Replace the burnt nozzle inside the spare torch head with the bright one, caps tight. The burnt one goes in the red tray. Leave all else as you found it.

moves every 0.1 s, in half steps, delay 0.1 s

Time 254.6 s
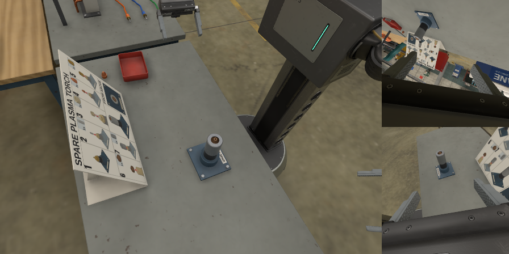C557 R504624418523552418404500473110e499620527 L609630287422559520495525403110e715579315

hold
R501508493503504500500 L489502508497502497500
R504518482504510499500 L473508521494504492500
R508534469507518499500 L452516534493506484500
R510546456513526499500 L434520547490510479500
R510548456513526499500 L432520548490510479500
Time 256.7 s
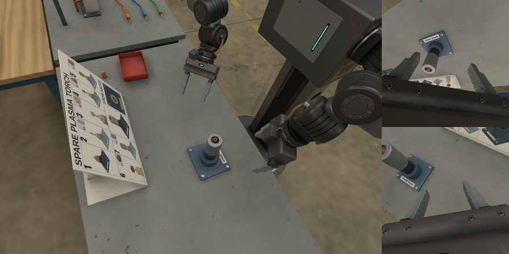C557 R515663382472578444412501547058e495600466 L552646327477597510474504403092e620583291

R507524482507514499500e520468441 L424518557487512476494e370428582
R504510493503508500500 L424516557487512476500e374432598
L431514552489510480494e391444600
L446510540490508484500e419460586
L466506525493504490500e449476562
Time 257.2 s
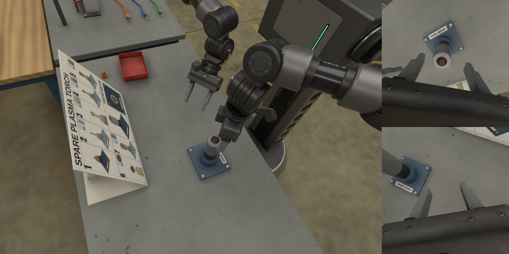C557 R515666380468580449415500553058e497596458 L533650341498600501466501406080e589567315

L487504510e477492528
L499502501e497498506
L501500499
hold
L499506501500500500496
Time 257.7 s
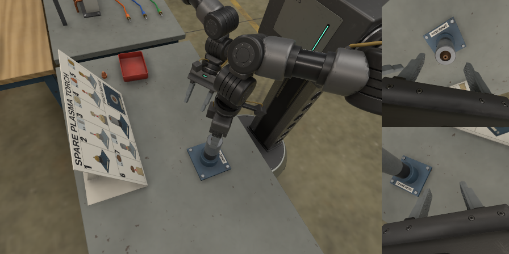C557 R516666380468580449415500553058e497596458 L531651342500600500465500406080e586565319

L500524500e496502501
L501544499500500500489e493508501
L501558499e489524497
L500564497500500500496
L499554499
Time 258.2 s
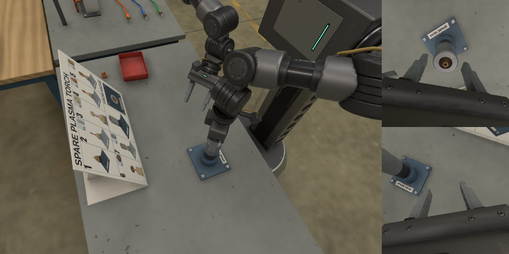C557 R516666380468580449415500553058e497596458 L531663341500600500465500406065e583570318

L500538500
L501516501
hold
hold
L500500500500500500460
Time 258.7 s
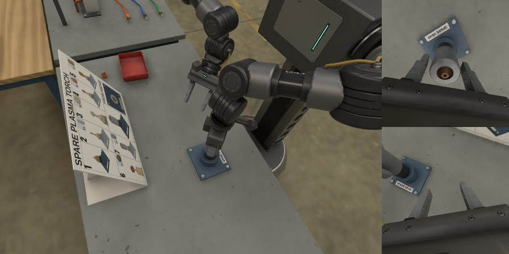C557 R516666380468580449415500553058e497596458 L531668341500600500465500406065e582574318

L500500500500500500460
L500500500500500500460
L500500500500500500460
L500500500500500500490
L500500500500500500490
L500500500500500500490
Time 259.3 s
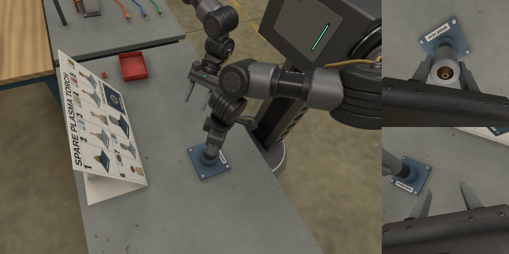C557 R516666380468580449415500553058e497596458 L531668342500600500465500406051e582574318

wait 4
L500500500500456500500
L500500500500410500500
L499500499500392500500
L499500499500390500500
L499500499500390500500e501500499
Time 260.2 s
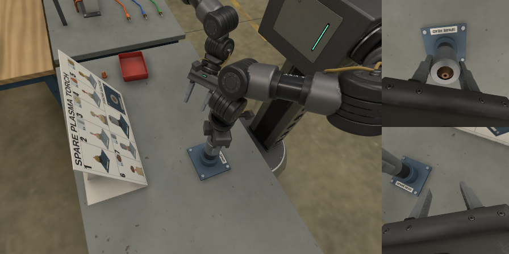C557 R516666380468580449415500553058e497596458 L531668342500600500526500403051e582578316

L499500499500392500500
L499500499500390500500e501500499
L500500497500392500500e501494501
L500500497500392500500
L500500497500390500500e501494501
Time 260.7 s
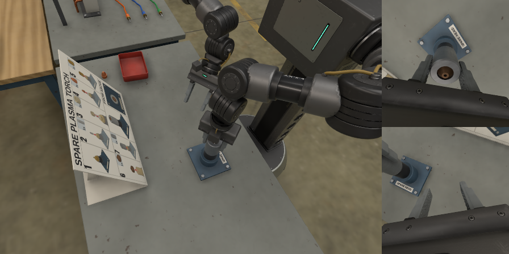C557 R516666380468580449415500553058e497596458 L531668342500600500596500471051e583578316

L500500497500392500500
L500500497500394500500e500498500
L500500497500392500500e500494503
L501500499500392500500
L501500499500392500500e500500500
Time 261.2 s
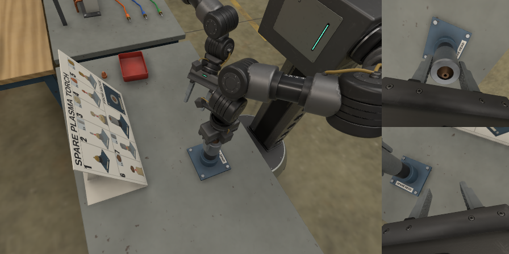C557 R516666380468580449415500553058e497596458 L531668342500600500575500566051e583578316

L501500499500392500500
L501500499500392500500e499498501
L501500499500392500500e500494503
L501500499500394500500
L501500499500400500510
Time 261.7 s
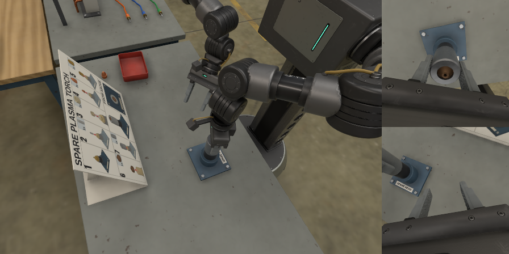C557 R516666380468580449415500553058e497596458 L531668342500600500483500599051e583578316

L501500499500436500509
hold
L501498501500498500500
L500498503500508500500
L499500501500546500500e500486506
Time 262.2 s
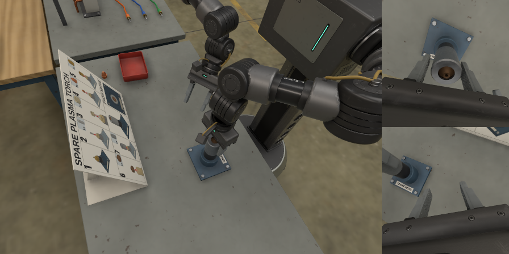C557 R516666380468580449415500553058e497596458 L531668341500600500448500586060e583580315

L500500500500588500500
L503500500500606500500
L501500501500612500500e499478510
L499500501500612500500
L500498500500612500500
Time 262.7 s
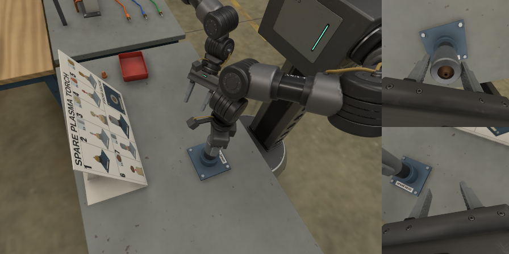C557 R516666380468580449415500553058e497596458 L531668342500600500530500596060e583574317

L500498500500612500500e499476513
L500500500500610500500
L500500500500610500500
L501500501500610500500
L500498500499610501500e500492506
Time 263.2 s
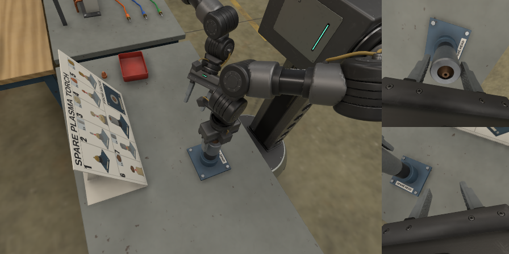C557 R516666380468580449415500553058e497596458 L531668342500600500597500523060e582569320

L500498500499612501500
L501500499500612500500e500500500
L500500500500610500500
L500500500500612500500e500504497
L500500500500612500500
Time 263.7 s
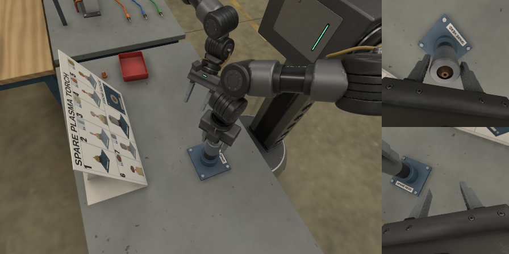C557 R516666380468580449415500553058e497596458 L531668341500600500568500427060e582568321

L500500500500610500500e500504497
L500500500500612500500
L500500500500610500500e500504497
L500498500500610500500
L500500500500612500500e501502499
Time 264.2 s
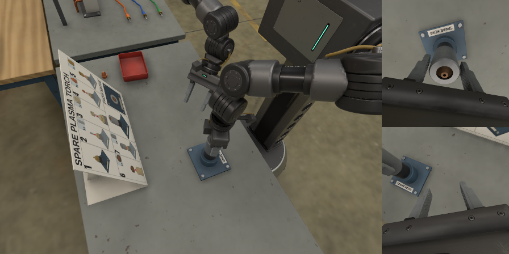C557 R516666380468580449415500553058e497596458 L531668342500600500472500404060e582568321

L500500500500612500500
L500500500500612500500e501500499
L500498500500610500500
L501500501500610500500e501506496
L501500501500612500500
